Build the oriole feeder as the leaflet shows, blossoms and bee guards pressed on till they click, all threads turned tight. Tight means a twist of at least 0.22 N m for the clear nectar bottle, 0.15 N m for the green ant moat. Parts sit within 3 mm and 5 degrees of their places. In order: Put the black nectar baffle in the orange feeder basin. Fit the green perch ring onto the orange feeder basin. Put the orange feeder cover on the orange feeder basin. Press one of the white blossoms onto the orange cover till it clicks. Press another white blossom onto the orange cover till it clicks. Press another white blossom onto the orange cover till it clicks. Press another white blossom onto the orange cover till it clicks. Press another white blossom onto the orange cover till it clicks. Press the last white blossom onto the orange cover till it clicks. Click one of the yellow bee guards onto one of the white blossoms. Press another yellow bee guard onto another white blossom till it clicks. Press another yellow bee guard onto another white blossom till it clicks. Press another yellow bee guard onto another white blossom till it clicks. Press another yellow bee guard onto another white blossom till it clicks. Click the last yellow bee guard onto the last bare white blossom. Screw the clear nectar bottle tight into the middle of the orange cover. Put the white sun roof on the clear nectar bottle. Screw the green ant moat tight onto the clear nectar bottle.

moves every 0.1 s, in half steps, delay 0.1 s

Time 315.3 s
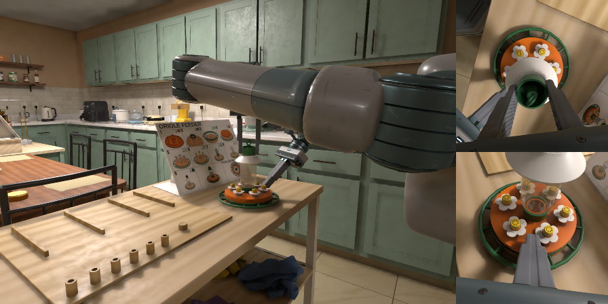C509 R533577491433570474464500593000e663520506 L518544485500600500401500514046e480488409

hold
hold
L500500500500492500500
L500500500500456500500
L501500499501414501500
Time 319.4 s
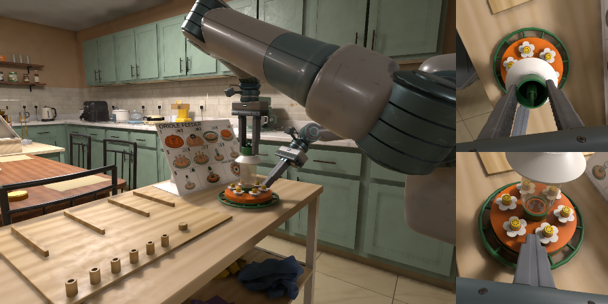C509 R533577491433570474464500593000e663520506 L518544485500600500434500575046e490461406

L500500497500620500500e486530506
L500500497500636500500
L500500497500642500500
L500500497500644500500
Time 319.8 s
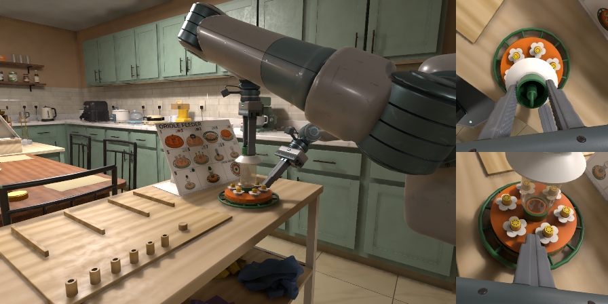C509 R533577491433570474464500593000e663520506 L518544484500600500491500600046e488464406

L499500499500644500500
L499500499500644500500
L499500499500644500500
L500500500500644500500
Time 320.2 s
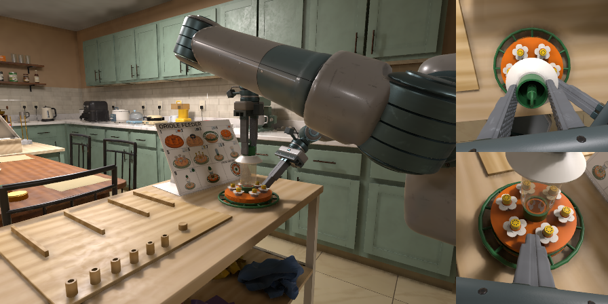C509 R533577491433570474464500593000e663520506 L518544484500600500565500576046e485470406

L500500500500644500500e495528509
L500500500500644500500
L501500499500644500500
L501500499500644500500
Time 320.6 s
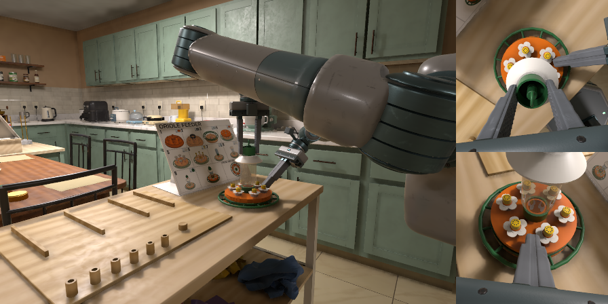C509 R533577490433570474464500593000e663520506 L518544484500600500600500506046e483475407

L501500499500646500500
L501500499500646500500
L501500499500644500500
L501500499500644500500e499520507
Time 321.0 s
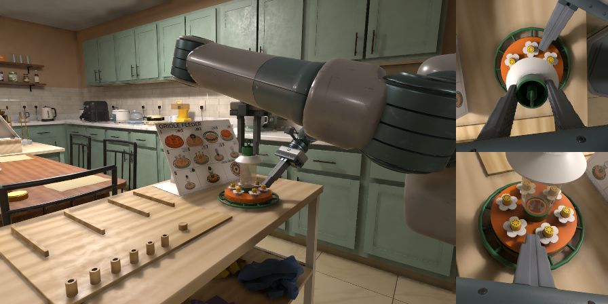C509 R533577490433570474464500593000e663520506 L518544484500600500574500432046e482479407

L501500499500644500500
L501500499500644500500
L501500499500644500500
L501500499500646500500
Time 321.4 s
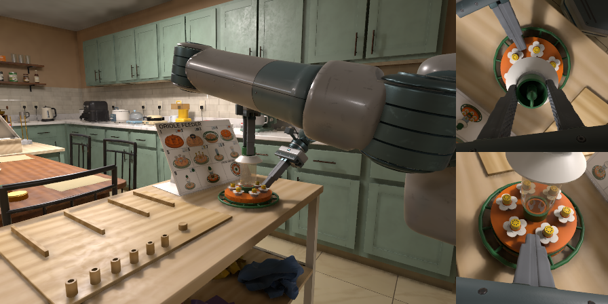C509 R533577491433570474464500593000e663520506 L518544485500600500503500400046e481482408

L503500497500646500500
L503500497500644500500
L503500497500644500500e499514501
L503500497500644500500
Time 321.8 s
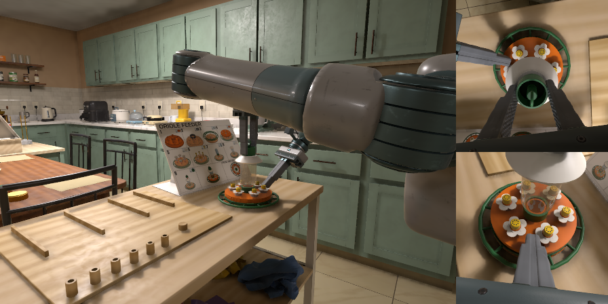C509 R533577491433570474464500593000e663520506 L518545485500600500431500428046e481485409

L503500497500646500500
L503500497500638500500
L501500496500600500500
L500500497500558500500
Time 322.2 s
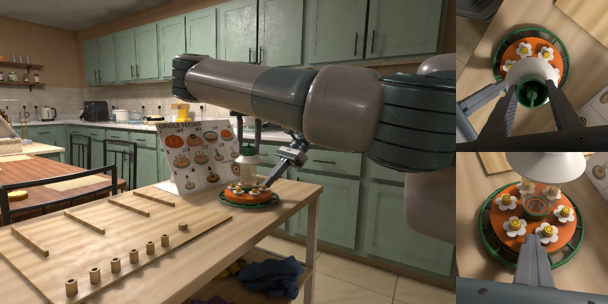C509 R533577491433570474464500593000e663520506 L518545485500600500400500497046e480487409

hold
hold
hold
hold
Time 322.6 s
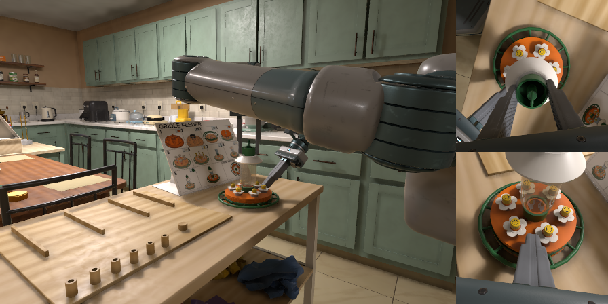C509 R533577491433570474464500593000e663520506 L518545485500600500401500514046e480488409

hold
L500500497500500500511
hold
hold
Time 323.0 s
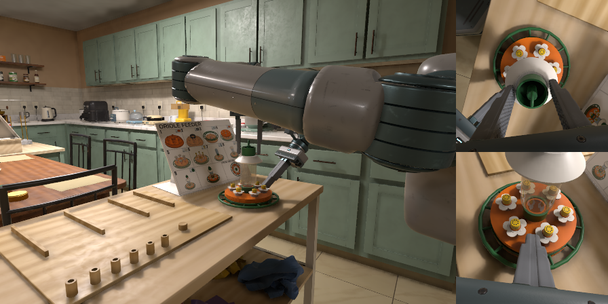C509 R533577491433570474464500593000e663520506 L518545484500600500401500514057e480488409

hold
L501498499500476500500
L501498499500432500500
L501498499500394500500
L500498497500370500500
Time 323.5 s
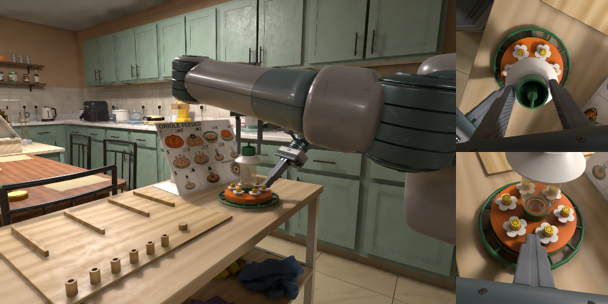C509 R533577491433570474464500593000e663520506 L518545484500600500400500502057e480488409

L499500499500360500500e503484497
L499500499501356501500
L499498499503356500500
L500498497501356499500
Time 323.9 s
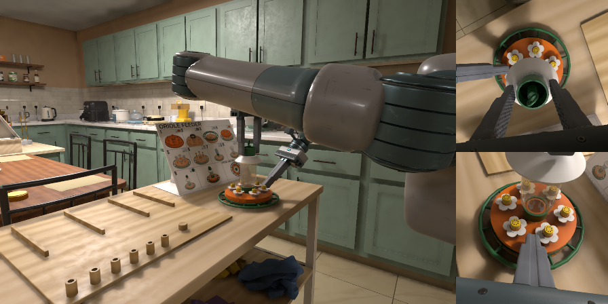C509 R533577491433570474464500593000e663520506 L518545485500600500425499434057e481486409

L500498497501356499500
L499500499500356500500
L499498499500356500500e509480503
L501498499500356500500
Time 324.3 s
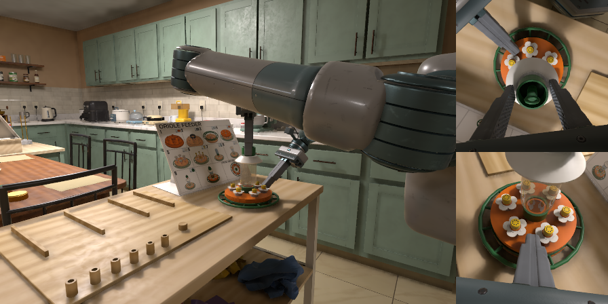C509 R533577491433570474464500593000e663520506 L518545484500600500494500400057e481483408

L501498499500356500500
L500500497500356500500
L499498499501356501500
L499498499503356500500
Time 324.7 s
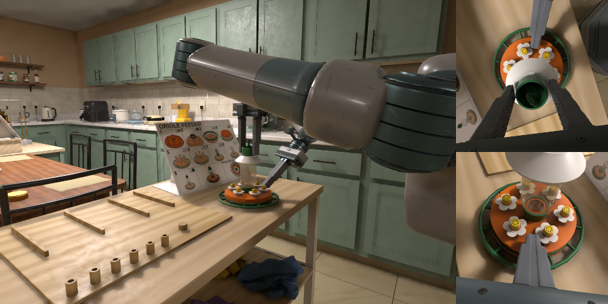C509 R533577491433570474464500593000e663520506 L518545484500600499568500426057e482480408

L500498497503356500500e507476498
L500498497501354499500
L500498497500354500500
L501500499500356500500
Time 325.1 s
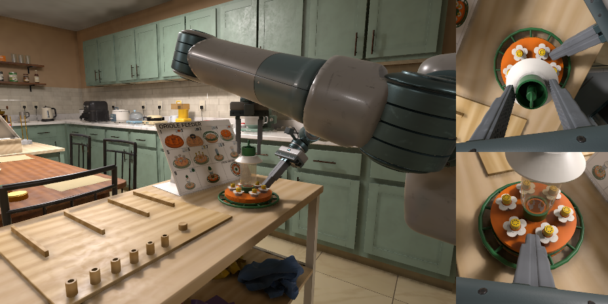C509 R533577491433570474464500593000e663520506 L518545484500600500600500497057e482476407

L500500500500356500500
L499498499500356500500e514472499
L499498499500356500500
L499498499500356500500
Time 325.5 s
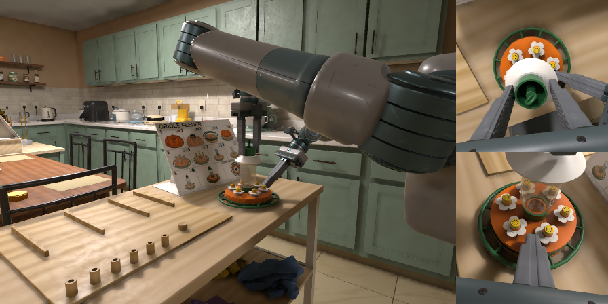C509 R533577491433570474464500593000e663520506 L518545485500600500572500570057e484472407

L500500497501356501500
L500498497501356501500
L500498497500356500500
L500498497500356500500
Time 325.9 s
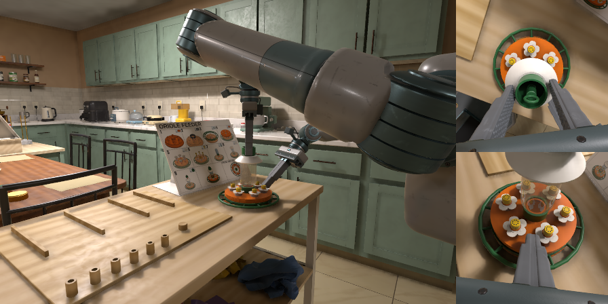C509 R533577491433570474464500593000e663520506 L518545485500600500500500600057e486466406

L499498499500378500500
L499498499500422500500
hold
L500500497500486500500
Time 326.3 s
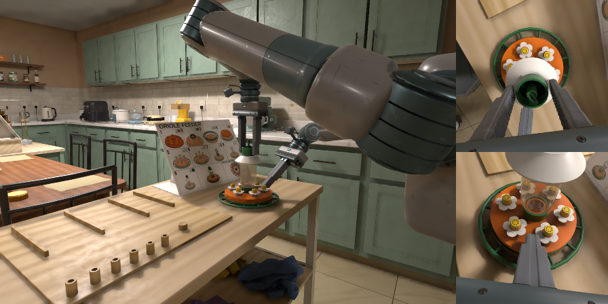C509 R533577491433570474464500593000e663520506 L518545485500600500437500577057e489462406

L500500497500496500485
hold
hold
hold
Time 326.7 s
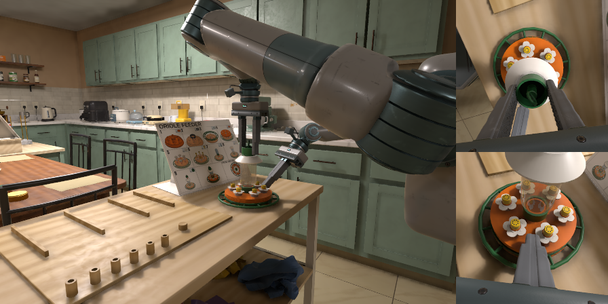C509 R533577491433570474464500593000e663520506 L518545484500600500432500573047e489462406

L500500497500524500500e500504503
L500500497500566500500
L500500497500606500500
L500500497500630500500
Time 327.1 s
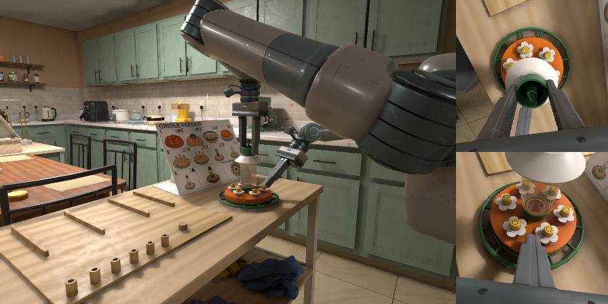C509 R533577491433570474464500593000e663520506 L518545484500600500441500581047e489462406

L499500499500640500500
L499500499500642500500
L500500500500644500500
L500500500500644500500
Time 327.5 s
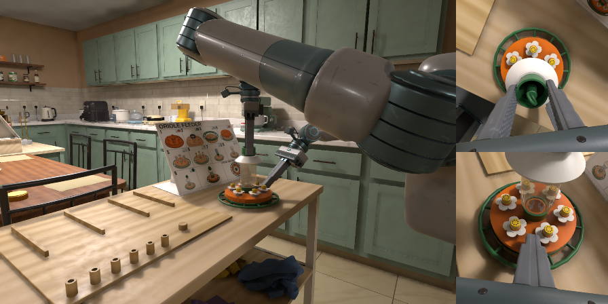C509 R533577491433570474464500593000e663520506 L518545484500600500511500599047e486467406

L500500500500644500500
L500500500500644500500
L500500500500644500500e493530507
L501500499500644500500
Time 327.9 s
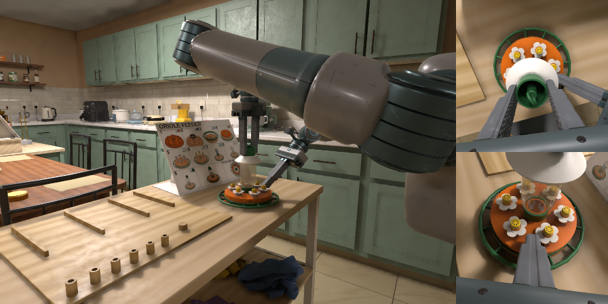C509 R533577490433570475464500593000e663520506 L518545484499600500579500562047e484473407

L501500499500644500500
L501500499500646500500
L501500499500646500500
L501500499500646500500
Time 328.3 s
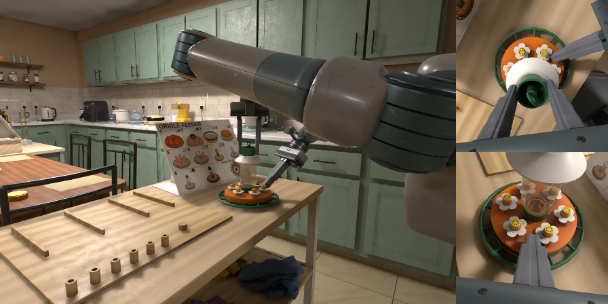C509 R533577491433570474464500593000e663520506 L518545484500600500599500486047e482477407

L501500499500644500500e497522506
L501500499500644500500
L501500499500644500500
L501500499499644501500
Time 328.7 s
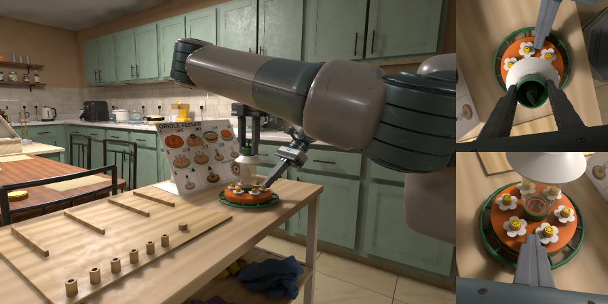C509 R533577491433570474464500593000e663520506 L518545484500600500559500419047e481480407

L503500497500644500500
L503500497500644500500
L503500497500646500500
L503500497500646500500e502514507
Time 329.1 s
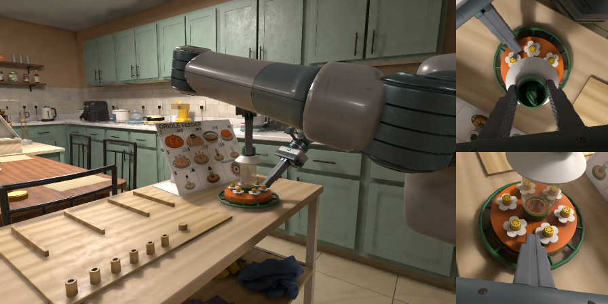C509 R533577491433570474464500593000e663520506 L518545484500600500484500401047e481484408

L501500499500644500500
L501500499500644500500
L503500497500644500500
L503500497501646501500
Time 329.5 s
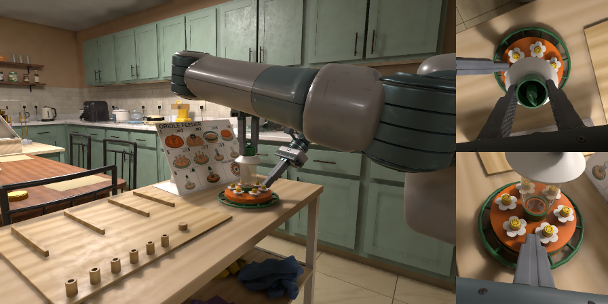C509 R533577491433570474464500593000e663520506 L518545485500600500418500443047e480486409

L503500497501622501500
L501500499500578500500
L501500499500538500500
hold
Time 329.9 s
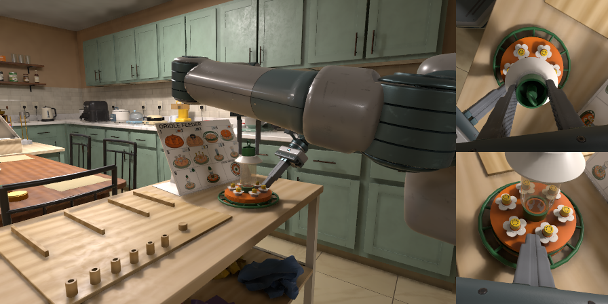C509 R533577491433570474464500593000e663520506 L518545485500600500400500508047e480489409

hold
hold
hold
L501500499500500500510
hold
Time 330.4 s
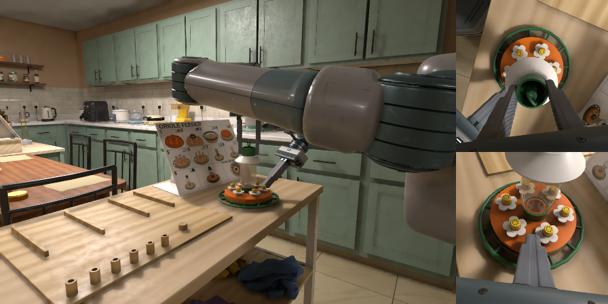C509 R533577491433570475464500593000e663520506 L518545485500600500401500514047e480489409

hold
L500498497
L500498497500492500500
L500498497500454500500
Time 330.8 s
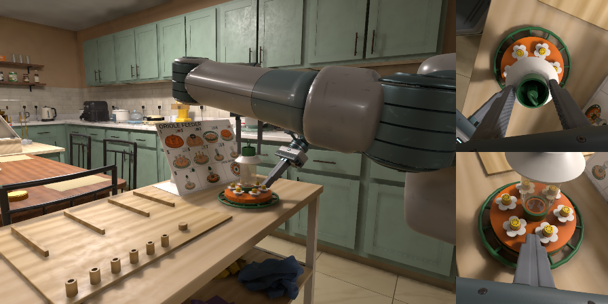C509 R533577491433570474464500593000e663520506 L518545485500600500401500514057e480489409

L499498499500412500500
L499498499501378501500e501486496
L500498497501362501500
L500498497500356500500
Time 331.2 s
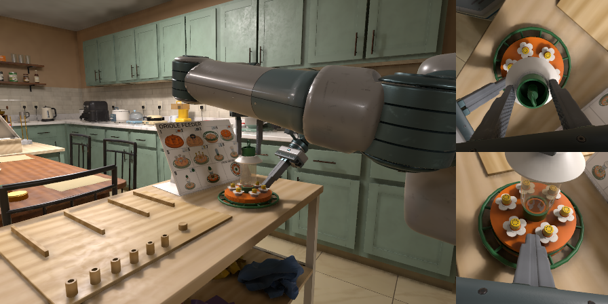C509 R533577491433570474464500593000e663520506 L518545485500600500403500477057e480488409

L500500497501354499500
L499498499501354499500
L499500499500354500500e506482500
L499498499500354500500
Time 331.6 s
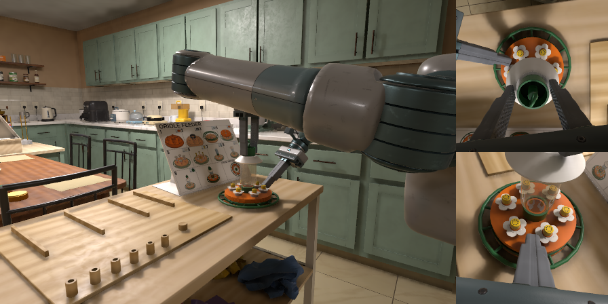C509 R533577491433570474464500593000e663520506 L518545484500600500449500414057e481485408

L501498499500352500500
L500498497500352500500
L500498497503354500500
L499500499503354500500
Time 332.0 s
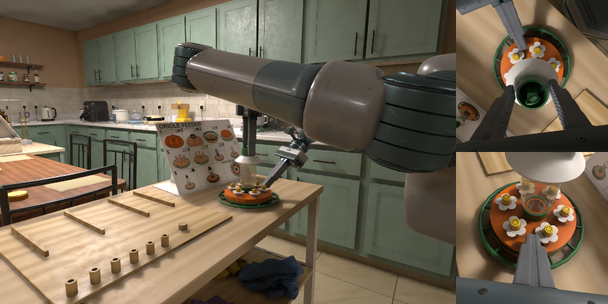C509 R533577491433570474464500593000e663520506 L518545484500600499527500404057e481482408

L500498497500354500500e507480498
L500498497500352500500
L500498500500354500500
L501500499500354500500
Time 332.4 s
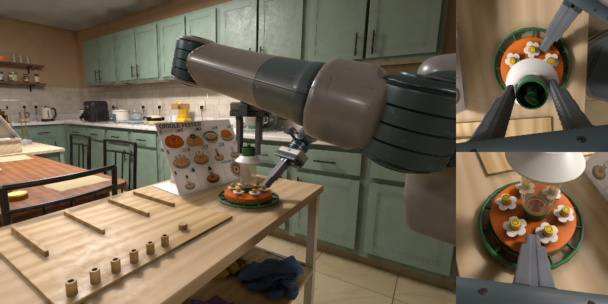C509 R533577491433570474464500593000e663520506 L518545484500600500589500454057e482478407

L500498500503360500500
L500500497501398501500
L500498497500442500500
hold
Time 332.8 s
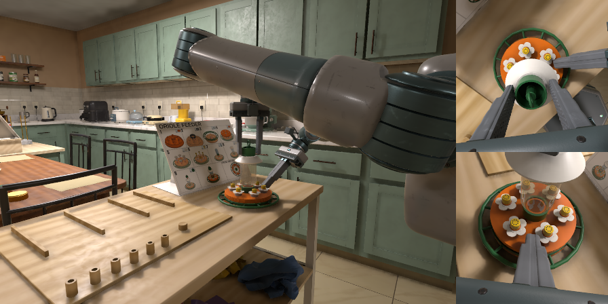C509 R533577491433570474464500593000e663520506 L518545484500600500596500527057e483475407

L499498499500492500485
hold
hold
hold
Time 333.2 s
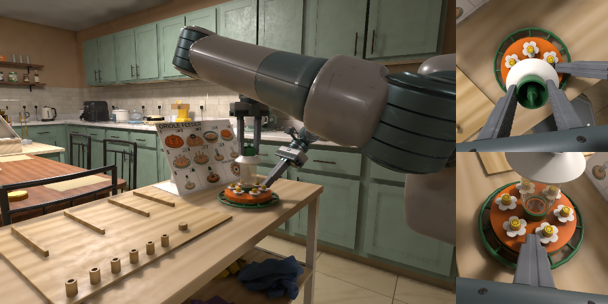C509 R533577491433570474464500593000e663520506 L518545484500600500593501537047e483475407

L501500499500508500500
L501500499500546500500e502506504
L501500499500590500500
L501500499500624500500
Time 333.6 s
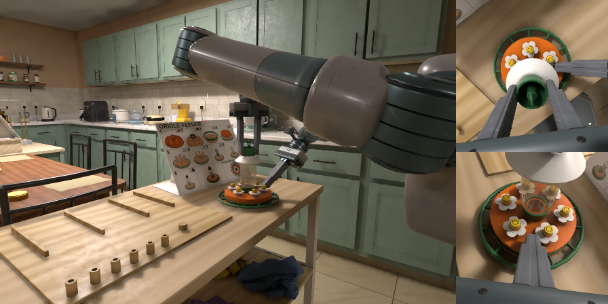C509 R533577491433570474464500593000e663520506 L518545484500600500595500531047e483475407

L501500499500638500500
L501500499500644500500
L501500499500646500500
L501500499500648500500
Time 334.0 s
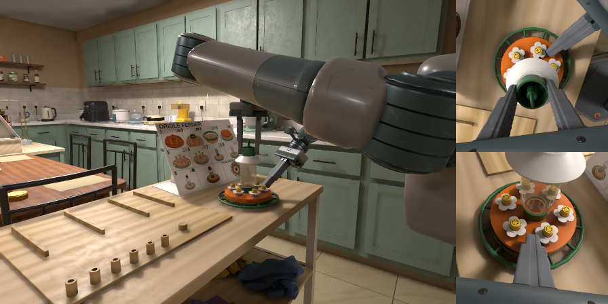C509 R533577491433570474464500593000e663520506 L518545484500600500592500461047e482478407

L501500499500648500500e497522506
L501500499500648500500
L501500499500648500500
L501500499500648500500
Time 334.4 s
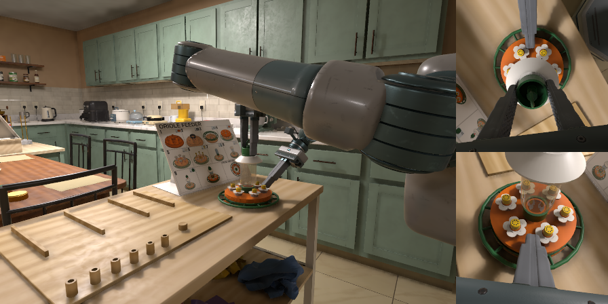C509 R533577491433570474464500593000e663520506 L518545484500600500535500406047e481482408

L501500499500644500500
L501500499500632500500
L500500500500614500500
L500500500500594500500
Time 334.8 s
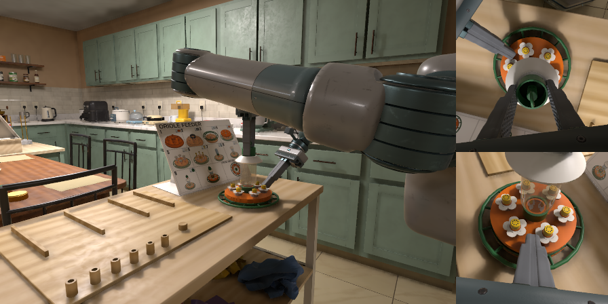C509 R533577491433570474464500593000e663520506 L518545484500600500458500409047e481485408

L501500499500574500500
L501500499500556500500e501500501
L501500499500542500500
L501500499500526500500
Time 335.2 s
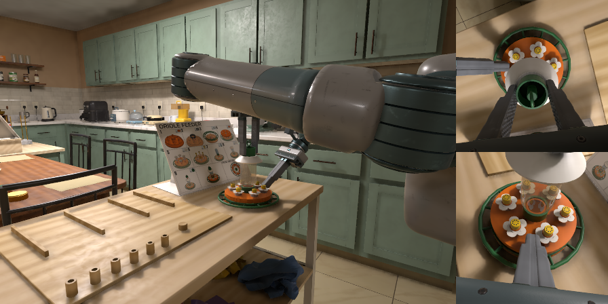C509 R533577491433570474464500593000e663520506 L518545484500600500422500438047e480487409

hold
hold
hold
hold
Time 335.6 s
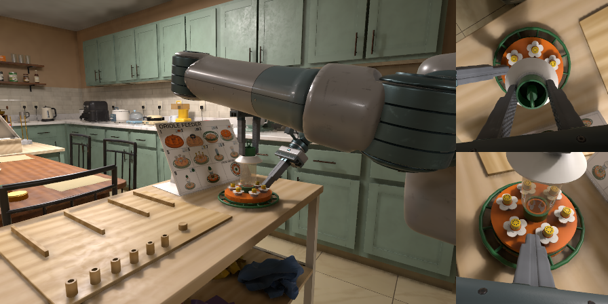C509 R533577491433570474464500593000e663520506 L518545485500600500416500446047e480486409

L500500497500502500516
hold
L500498497
hold
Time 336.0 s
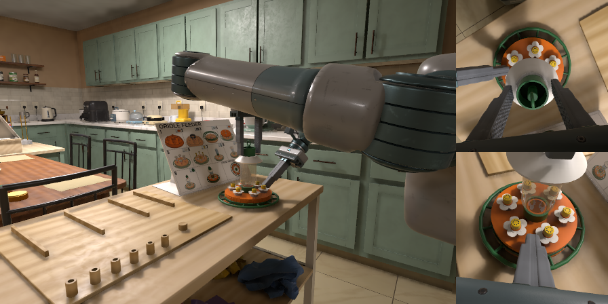C509 R533577491433570474464500593000e663520506 L518545485500600500415500447063e480486409

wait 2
R500504497 L499494499
R501496499 L499486499
R504482498 L500472497
R508466500 L500458497
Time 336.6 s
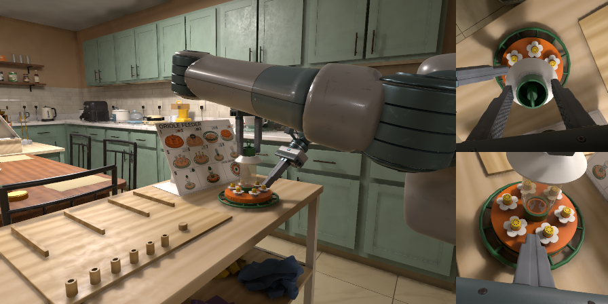C509 R534577491434570474464500593000e663520506 L518544485500600500415500447063e480486409

R520446505 L501442496
R537436510 L501430496500498500500
R560432520 L498426490500496500500
R577434528 L494428480500490500500
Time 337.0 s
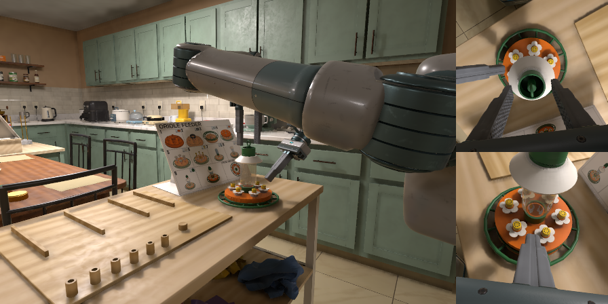C509 R537569492434571475464500593000e666517506 L518535484500600500415500447063e482482408

R585444529e572474490 L489440465500484500500
R580454528 L480450448500474500500
R563466520 L473466429500464500500
R544478514 L464476415500456500500
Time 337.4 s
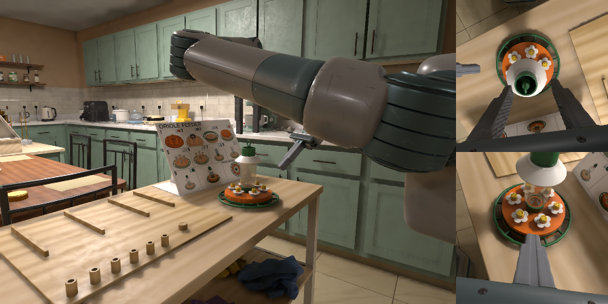C509 R550560497434570475464500593000e678512505 L516526479500600500421500439063e480476405

R524486506 L462486405500452500500
L461490401500450500500
L462492405499452499500
L466494414499456499500
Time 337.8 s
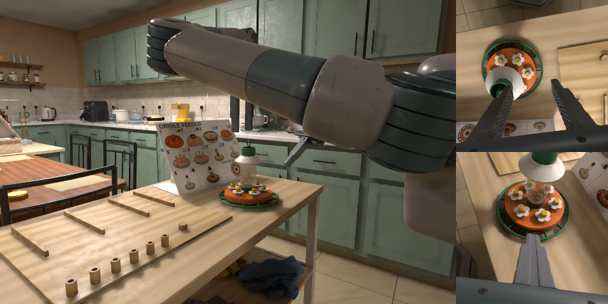C509 R554558498434570474464500593000e683511503 L510523465499600501440500420063e472474393

L472496425499462499500
L478496441499470499500e475494450
L487496461500480500500
hold
